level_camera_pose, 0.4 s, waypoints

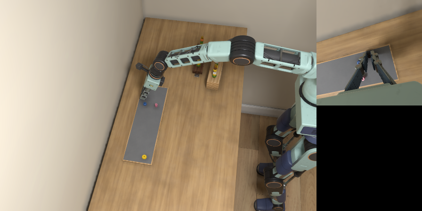R -119 1436 1043, -34 94 6, 20 1 98, 13. Base. Camera 1468, -3 83 56, 100 3 0
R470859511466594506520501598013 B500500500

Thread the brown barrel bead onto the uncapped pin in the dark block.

R479848517466594506520501598011
